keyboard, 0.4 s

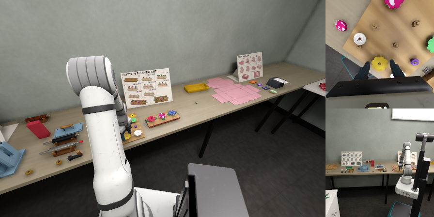R -237 653 518, 0 100 -1, 37 1 93, 58. Base. Head -82 39. Camera 684, 0 63 78, 100 0 0

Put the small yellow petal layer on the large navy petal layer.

> r1 x17
